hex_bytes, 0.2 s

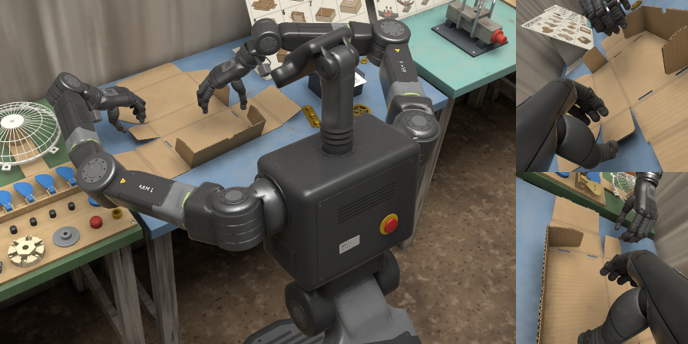R -51 1099 1378, -1 100 0, -99 -1 -15, 85, tips 15 -3 124, 21 96 125, 4 97 126, -12 98 122, -27 97 106. L -292 1149 1361, 22 96 16, -77 28 -57, 35, tips 15 -22 124, 21 -72 125, 4 -72 125, -13 -73 121, -28 -75 109. Base. Camera 1211, 2 69 72, 100 -3 0

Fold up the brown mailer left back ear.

7DA82288E7F280163F1E6800800800800800800800800800800800800800800800800800800800800800A21800800800800800800800800800800800800800800800800800800
